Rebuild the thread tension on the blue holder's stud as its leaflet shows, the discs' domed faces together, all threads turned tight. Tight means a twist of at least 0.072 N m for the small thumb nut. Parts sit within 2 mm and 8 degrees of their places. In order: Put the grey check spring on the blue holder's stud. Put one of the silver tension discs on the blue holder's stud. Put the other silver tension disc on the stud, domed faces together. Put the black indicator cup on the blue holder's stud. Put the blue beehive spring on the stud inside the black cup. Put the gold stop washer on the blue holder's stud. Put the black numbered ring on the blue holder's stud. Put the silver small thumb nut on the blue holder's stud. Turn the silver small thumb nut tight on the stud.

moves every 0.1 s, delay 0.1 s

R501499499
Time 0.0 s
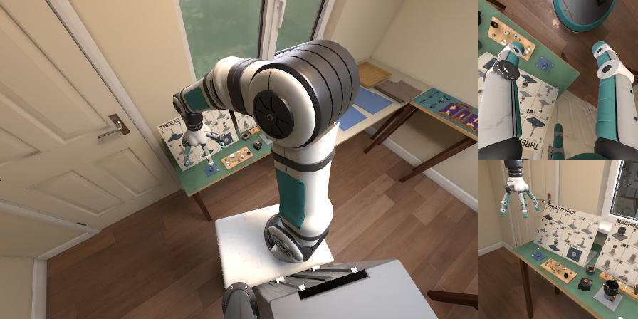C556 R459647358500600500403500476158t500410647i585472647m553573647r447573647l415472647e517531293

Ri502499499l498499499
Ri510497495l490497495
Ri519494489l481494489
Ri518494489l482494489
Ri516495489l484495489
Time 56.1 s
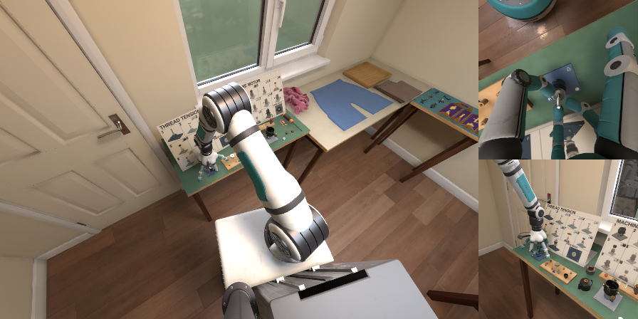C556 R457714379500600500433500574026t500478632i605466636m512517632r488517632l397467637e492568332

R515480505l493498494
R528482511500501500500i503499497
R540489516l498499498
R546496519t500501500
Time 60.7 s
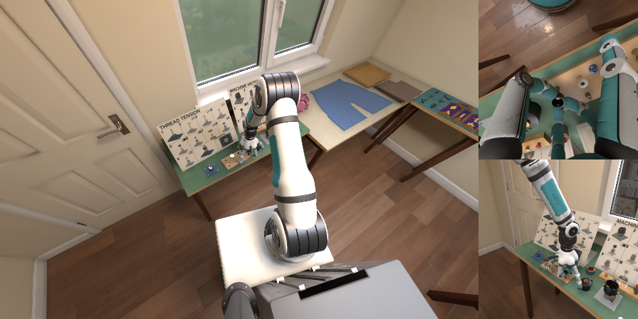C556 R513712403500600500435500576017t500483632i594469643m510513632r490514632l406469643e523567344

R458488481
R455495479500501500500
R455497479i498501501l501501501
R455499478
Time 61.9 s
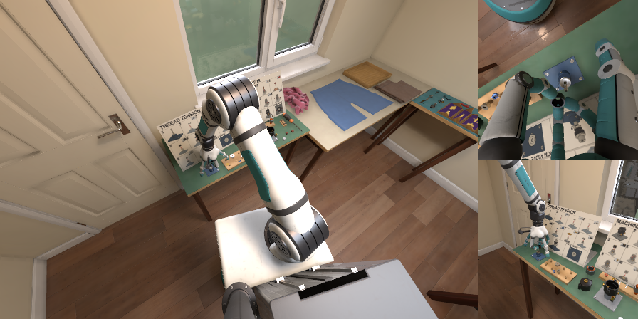C556 R459707380501600500438500579017t500483632i589471645m510513632r490514632l411471645e495563329

R499502498
hold
hold
R501499500
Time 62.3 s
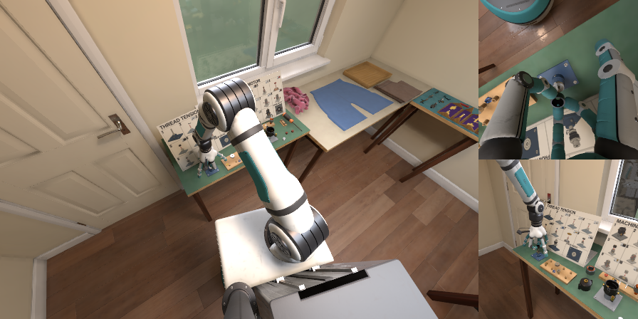C556 R457708378500600500438500579017t500483632i589471645m510513632r490514632l411471645e494564329

R501501500
R501503499
R501504499
R501505499
R501505500
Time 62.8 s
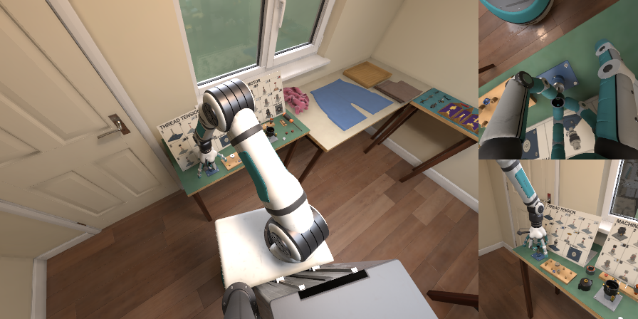C556 R457710378500600500438500579017t500483632i589471645m510513632r490514632l411471645e493565330

R501505500
R501504499
R501504499
R501504499
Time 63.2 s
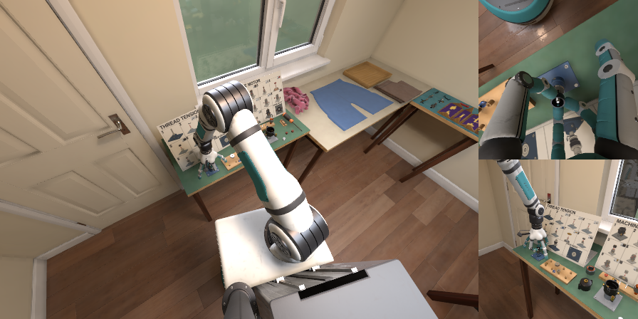C556 R457712379500600500438500579017t500483632i589471645m510513632r490514632l411471645e493567331

R501505499
R501505499
R501504499
R501498499
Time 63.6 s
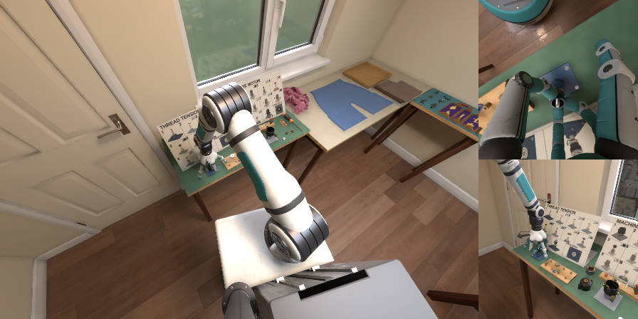C556 R457714379500600500438500579017t500484631i589471645m510513632r490514632l411471645e492568331

hold
hold
hold
hold
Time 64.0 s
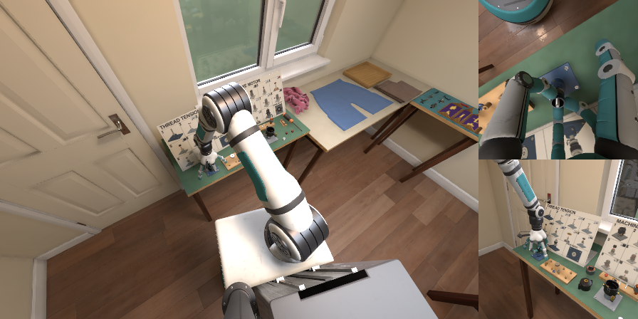C556 R457714379500600500438500579017t500483632i589471645m510513632r490514632l411471645e492568331

hold
hold
R502500499
hold
hold
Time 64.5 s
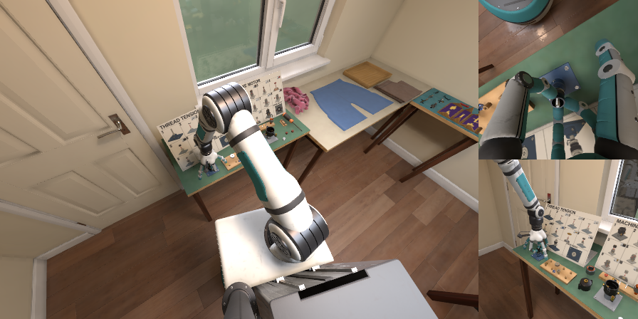C556 R457714378500600500438500579017t500483632i589471645m510513632r490514632l411471645e492568331

R502499499
hold
hold
hold
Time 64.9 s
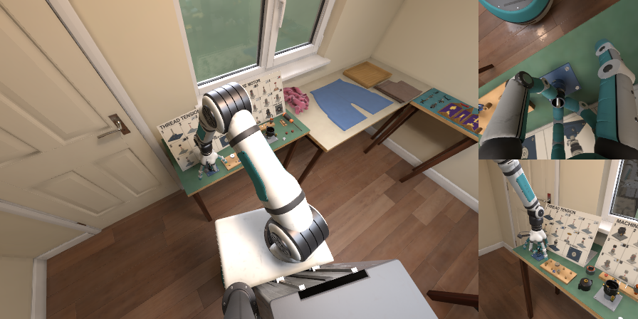C556 R457714378500600500438500579017t500483632i589471645m510513632r490514632l411471645e492568331

R502500499
R501502499
R501503499
R501502499
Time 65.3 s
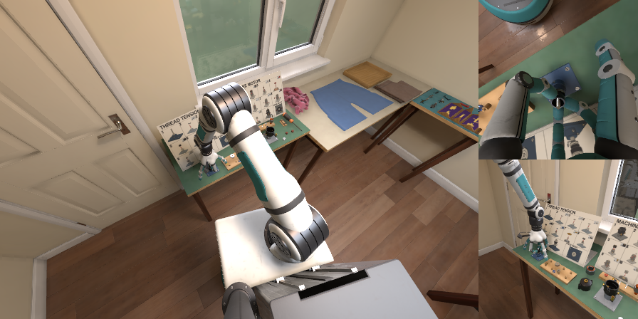C556 R457715378500600500438500579017t500483632i589471645m510513632r490514632l411471645e492568332

hold
hold
Rt500503498m499497498r501497498
R502498500t500501500m500499500r500499500
Rt500499500m500501500r500501500
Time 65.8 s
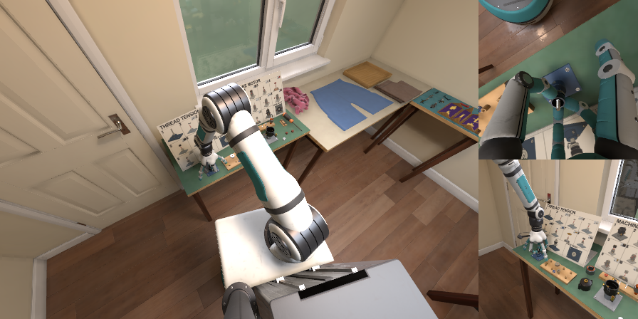C556 R457715378500600500438500579017t500483632i589471645m510513632r490514632l411471645e492569332

R501498499m500501500r500501500
R501497499t500499499r499501499
R501496499t500499499m500501499
R501489500t500497500m501502500r498502500
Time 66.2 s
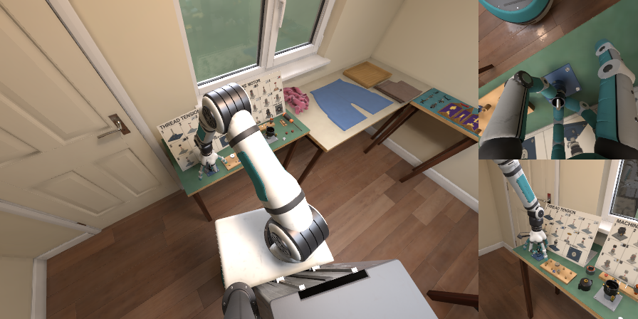C556 R457715378500600500438500579020t500482632i589471645m511514633r490515633l411471645e492568332

R504482500500502500500
R517480504500515500500i504499498m502502500l496499498
R532483508500530500500i513496492m501501500l487495492
R544490512500538500500i516495490l484494490
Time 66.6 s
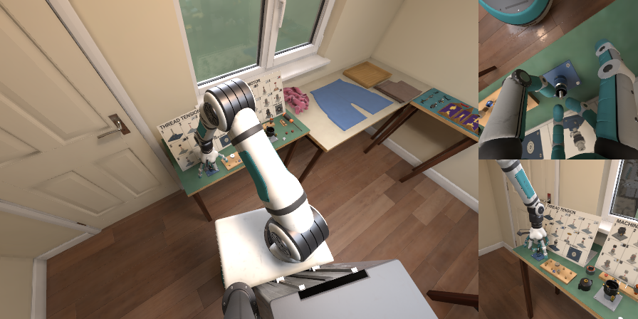C556 R460709379500600500446500584025t500479632i590471645m512516632r488517633l410471645e495564330

R550496514500540500500i515495490l485495489
R552499514500541500500t500500501i511496492l488496491
R552500513500542500500i508497493l492497493
R550502513500541500500i505498495
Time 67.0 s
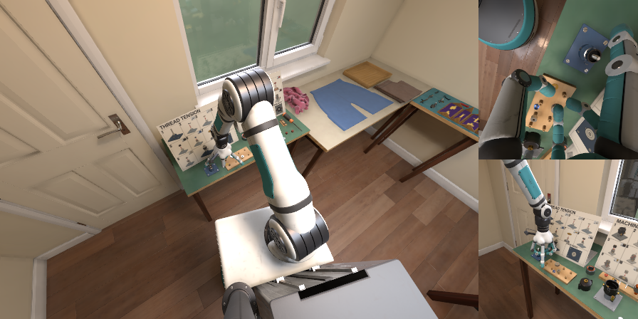C556 R480707385500600500501500600026t500479632i607465634m512517632r488517633l393465634e506560333

R547506512500538499500i503499497
R535513509500531499500l498500498
R521516505501523499500t500499500i501500499m500501500l497499498
R509512501501512500500
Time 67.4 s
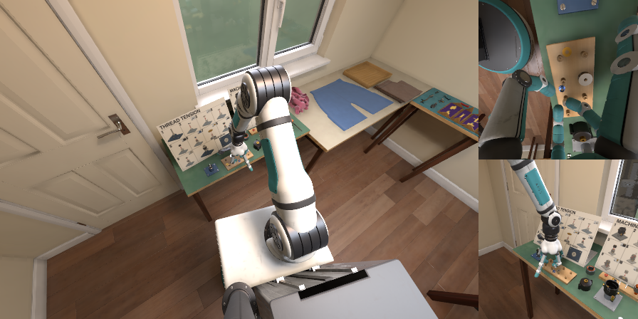C556 R498710390500600499554501584026t500479633i612463630m512517632r488517633l391464633e515561338

R503505500500504500500l496499496
Ri501500500l498499498
hold
hold
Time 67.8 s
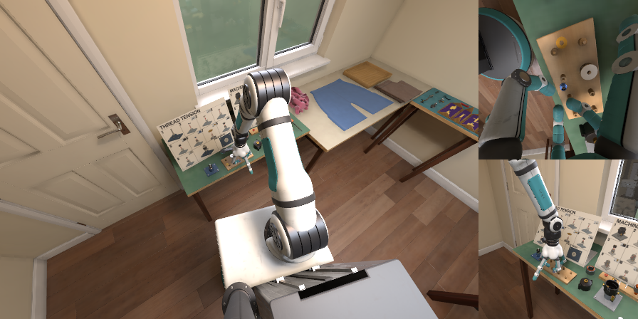C556 R500713390500600500563500578027t500478633i613463629m512518632r488517633l388463629e516563340

R498504501t500501500m500499500
R496510503
R497515503
R500515501
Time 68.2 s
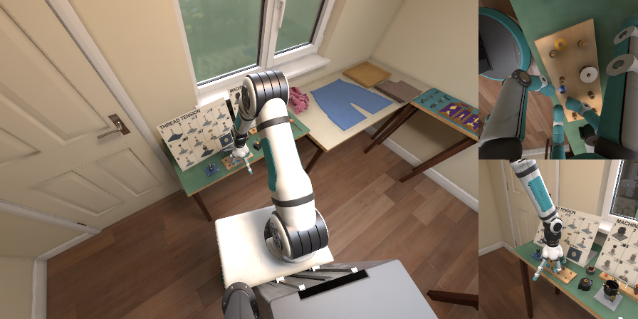C556 R499716391500600499563500578026t500479633i613463629m512517632r488517633l387463629e515565341

R501512499
R501508499
R501504500
hold
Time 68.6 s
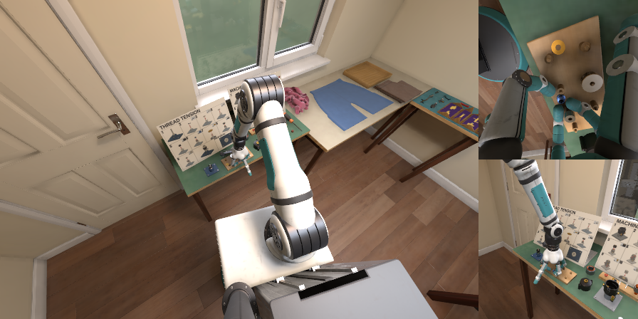C556 R499721391500600499563500578026t500479633i613463629m512517632r488517633l388463629e514570344

hold
Rt500502500m499499500r501499500
Rt500505500m497496500r503496500
Rt500505500
Rt500505500m497496500r503496500
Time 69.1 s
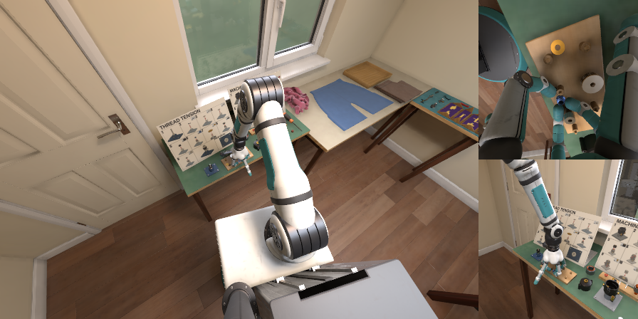C556 R499722391500600500563500578021t500482633i613463629m511515632r489515633l388463629e514570344

Rt500505500m497496500r503496500
Rt500505500m497496500r503496500
Rt500505500m497496500r503496500
Rt500501499m500500499r500499499
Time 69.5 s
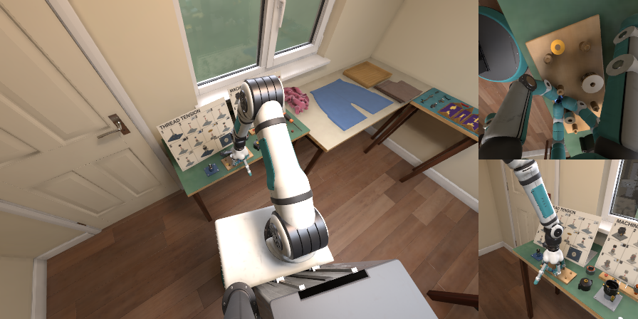C556 R499722391500600500563500578010t500488633i613463629m508511633r492511633l388463629e514570344

Rt500502498i499500501m499498498r501498498l502501502
Rt500503497i495501504m498498497r502497497l506502505
Ri493502506
Rm498497498l506502505
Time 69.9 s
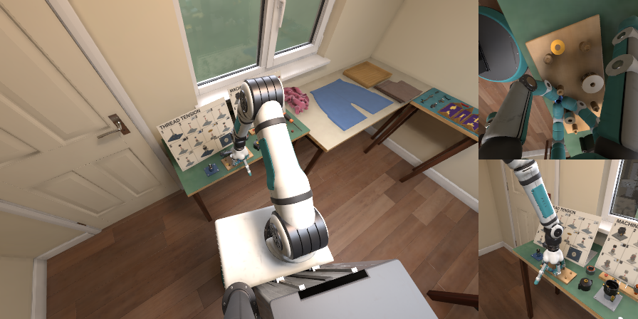C556 R499722391500600500563500578010t500488633i610464632m508511632r492511633l391464632e514570344

Ri494502505l506502505
Ri494502505l506502505
Ri494502505l506502504
R501497499l505502503
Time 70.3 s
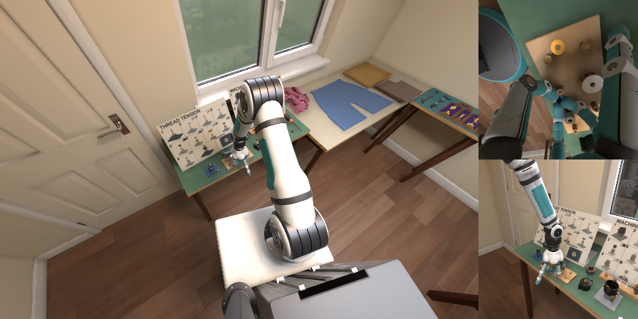C556 R499722391500600500563500578010t500488633i603466637m508510632r492511633l398466638e514570344

R501490499i499500500l504502502
R500480499501497500500l505502503
R495469498501484500500
R487463495500470500500
